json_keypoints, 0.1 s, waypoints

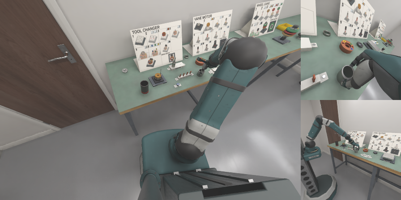R 596 -312 901, 10 10 -99, 73 -68 0, 29, tips 15 14 124, 15 71 125, 6 44 63. Base. Camera 8 166 1483, 52 -5 -85, -10 -99 0
{"arm": {"points": [584.4, -324.0, 1019.6, 578.3, -294.8, 900.8, 614.3, -328.3, 900.9], "thumb": [15.1, 13.5, 124.5], "index": [15.2, 71.1, 125.4], "middle": [6.2, 44.4, 62.9]}, "base": [0.0, 0.0, 0.000]}

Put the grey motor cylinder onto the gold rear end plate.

{"arm": {"points": [603.2, -293.3, 1020.1, 582.2, -302.5, 901.1, 614.2, -314.3, 901.2], "thumb": [15.4, 25.9, 123.3], "index": [16.5, 59.4, 123.1], "middle": [6.2, 44.5, 62.9]}, "base": [-0.1, 0.0, 0.001]}
